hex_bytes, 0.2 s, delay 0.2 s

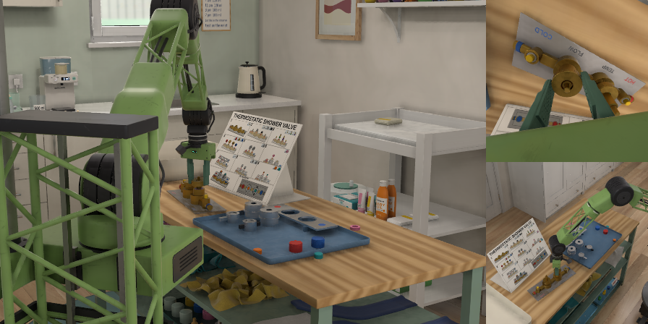R -151 554 2348, 0 100 0, -89 0 45, 47. Base. Camera 628, 0 20 98, 100 0 0

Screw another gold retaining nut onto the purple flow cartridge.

8008008168007FF738A40800800800
